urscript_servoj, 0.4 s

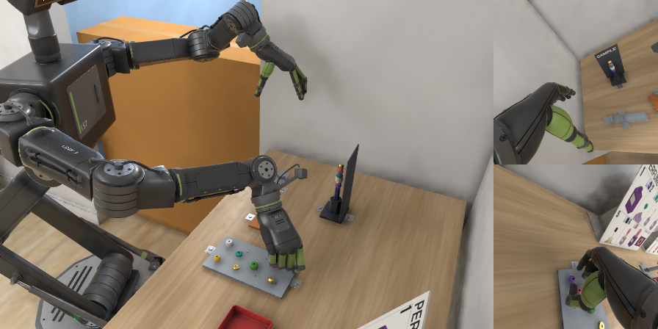R joints 84 28 -94 64 -129 83 -84, 648 -270 802, 0 0 -100, 58 -81 0, 18, tips 17 24 107, 17 70 108, 6 44 75, -10 40 66, -22 39 59. L joints 92 23 -61 82 56 -97 48, 597 107 1046, 0 0 -100, -100 0 0, 96, tips 15 12 123, 21 -106 124, 4 -106 125, -13 -107 122, -28 -104 102. Torso joints 322. Base. Camera 660 -936 1515, -12 82 -56, 99 14 -1
servoj([1.4596, 0.4863, -1.6477, 1.1145, -2.2540, 1.4483, -1.4582]) # right
rq_move(208) # right
set_thumb([0.017, 0.024, 0.107]) # right
set_index([0.017, 0.070, 0.108]) # right
set_middle([0.006, 0.044, 0.075]) # right
set_ring([-0.010, 0.040, 0.066]) # right
set_little([-0.022, 0.039, 0.059]) # right
servoj([1.5984, 0.4047, -1.0584, 1.4277, 0.9749, -1.6941, 0.8365]) # left
rq_move(0) # left
set_thumb([0.015, 0.012, 0.123]) # left
set_index([0.021, -0.106, 0.124]) # left
set_middle([0.004, -0.106, 0.125]) # left
set_ring([-0.013, -0.107, 0.122]) # left
set_little([-0.028, -0.104, 0.102]) # left
set_torso([0.322])
set_base([0.000, 0.000, 0.0000])

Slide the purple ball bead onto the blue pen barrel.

servoj([1.4324, 0.4780, -1.6556, 1.0972, -2.2660, 1.4220, -1.4383]) # right
rq_move(226) # right
set_thumb([0.018, 0.030, 0.105]) # right
set_index([0.018, 0.063, 0.106]) # right
set_middle([0.006, 0.044, 0.072]) # right
set_ring([-0.010, 0.040, 0.064]) # right
set_little([-0.021, 0.039, 0.058]) # right
set_base([0.000, 0.000, 0.0002])
